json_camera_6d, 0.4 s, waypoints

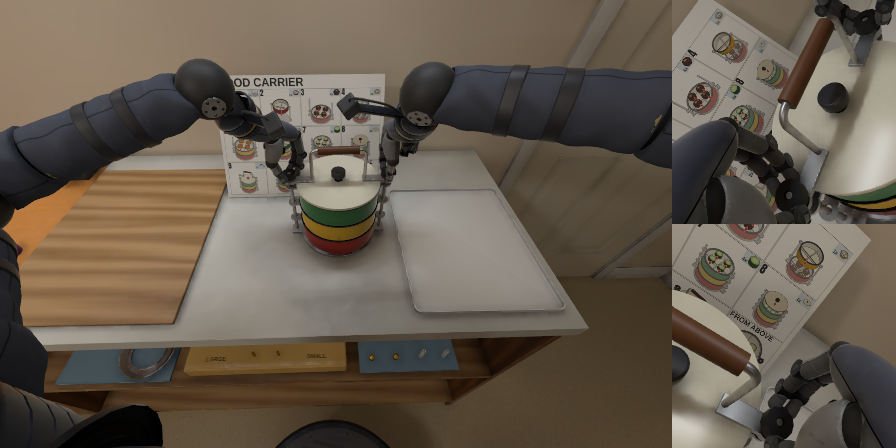R 106 -110 567, -1 67 74, 4 -74 67, 18, tips 12 30 124, 23 63 125, 6 64 124, -10 42 56, -22 42 51. L -98 -104 564, 0 67 75, -59 60 -54, 16, tips 20 -31 124, 24 -65 125, 5 -61 124, -10 -43 56, -22 -42 51. Base. Head 12 48. Camera 1383, 0 -67 -74
{"right": {"position": [0.106, -0.110, 0.567], "rotation": [-0.999, -0.037, 0.026, 0.044, -0.739, 0.672], "gripper": 0.018, "thumb": [0.012, 0.030, 0.124], "index": [0.023, 0.063, 0.125], "middle": [0.006, 0.064, 0.124], "ring": [-0.010, 0.042, 0.056], "little": [-0.022, 0.042, 0.051]}, "left": {"position": [-0.098, -0.104, 0.564], "rotation": [0.808, 0.439, -0.392, -0.589, 0.603, -0.538], "gripper": 0.016, "thumb": [0.020, -0.031, 0.124], "index": [0.024, -0.065, 0.125], "middle": [0.005, -0.061, 0.124], "ring": [-0.010, -0.043, 0.056], "little": [-0.022, -0.042, 0.051]}, "base": [0.000, 0.000, 0.000], "head": [0.210, 0.836]}

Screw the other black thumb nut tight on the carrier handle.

{"right": {"position": [0.105, -0.111, 0.567], "rotation": [-0.999, -0.043, 0.032, 0.054, -0.738, 0.672], "gripper": 0.019, "thumb": [0.012, 0.028, 0.124], "index": [0.023, 0.065, 0.125], "middle": [0.007, 0.065, 0.125], "ring": [-0.010, 0.042, 0.057], "little": [-0.021, 0.041, 0.051]}, "left": {"position": [-0.098, -0.104, 0.564], "rotation": [0.805, 0.443, -0.394, -0.593, 0.600, -0.537], "gripper": 0.016, "thumb": [0.020, -0.031, 0.124], "index": [0.024, -0.066, 0.125], "middle": [0.005, -0.061, 0.124], "ring": [-0.011, -0.043, 0.056], "little": [-0.022, -0.042, 0.051]}, "base": [0.000, 0.000, 0.000], "head": [0.210, 0.836]}
